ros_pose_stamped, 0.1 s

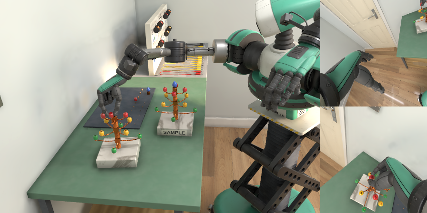R 711 -176 1043, 13 22 -97, 87 -49 1, 5, tips 15 32 124, 16 59 126, 7 45 63, -10 42 56, -22 42 51. L 401 269 1187, 0 0 -100, -100 0 0, 96, tips 15 12 123, 21 -106 124, 4 -106 125, -13 -107 122, -28 -104 102. Base. Camera 996 698 1537, -43 -77 -47, -86 51 -6
right_pose: {position: {x: 0.7112, y: -0.1760, z: 1.0429}, orientation: {x: -0.855, y: -0.503, z: -0.113, w: 0.062}}
right_gripper: {position: 0.0052}
right_thumb: {thumb_x: 0.0150, thumb_y: 0.0316, thumb_z: 0.1243}
right_index: {index_x: 0.0157, index_y: 0.0588, index_z: 0.1256}
right_middle: {middle_x: 0.0067, middle_y: 0.0447, middle_z: 0.0632}
right_ring: {ring_x: -0.0098, ring_y: 0.0421, ring_z: 0.0561}
right_little: {little_x: -0.0219, little_y: 0.0418, little_z: 0.0514}
left_pose: {position: {x: 0.4010, y: 0.2692, z: 1.1868}, orientation: {x: -0.707, y: 0.707, z: 0.000, w: 0.000}}
left_gripper: {position: 0.0960}
left_thumb: {thumb_x: 0.0151, thumb_y: 0.0120, thumb_z: 0.1231}
left_index: {index_x: 0.0211, index_y: -0.1057, index_z: 0.1242}
left_middle: {middle_x: 0.0040, middle_y: -0.1062, middle_z: 0.1253}
left_ring: {ring_x: -0.0125, ring_y: -0.1069, ring_z: 0.1215}
left_little: {little_x: -0.0281, little_y: -0.1044, little_z: 0.1022}
base: {forward: 0.0000, left: 0.0000, turn_left: 0.000}

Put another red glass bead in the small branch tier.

right_pose: {position: {x: 0.7116, y: -0.1760, z: 1.0395}, orientation: {x: -0.855, y: -0.503, z: -0.114, w: 0.062}}
right_gripper: {position: 0.0000}
right_thumb: {thumb_x: 0.0159, thumb_y: 0.0429, thumb_z: 0.1213}
right_index: {index_x: 0.0170, index_y: 0.0476, index_z: 0.1217}
right_middle: {middle_x: 0.0066, middle_y: 0.0446, middle_z: 0.0631}
right_ring: {ring_x: -0.0098, ring_y: 0.0422, ring_z: 0.0558}
right_little: {little_x: -0.0215, little_y: 0.0418, little_z: 0.0515}
left_pose: {position: {x: 0.4007, y: 0.2687, z: 1.1870}, orientation: {x: -0.707, y: 0.707, z: 0.000, w: 0.000}}
base: {forward: 0.0000, left: 0.0001, turn_left: 0.000}
